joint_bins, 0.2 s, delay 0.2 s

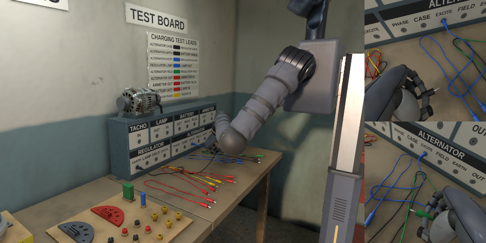R joints 32 59 -67 111 46 -39 49, 436 -184 75, -19 31 -93, 96 24 -11, 0, tips 19 36 105, 19 57 107, 7 45 63, -10 43 56, -22 42 51. L joints 25 34 -56 112 29 -73 80, 429 65 78, -24 -41 -88, -92 -17 34, 1, tips 18 -36 106, 18 -57 107, 7 -45 62, -11 -43 56, -22 -42 51. Torso joints 812. Base. Camera -129 1115 496, 59 -78 -21, -80 -60 0

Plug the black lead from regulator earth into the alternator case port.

123 104 140 122 98 93 176 0 128 128 128 128 128 128 128 128 128 128 128 128 128 128 128 133 113 135 110 126 118 157 0 128 128 128 128 128 128 128 128 128 128 128 128 128 128 128 128 128 128 128
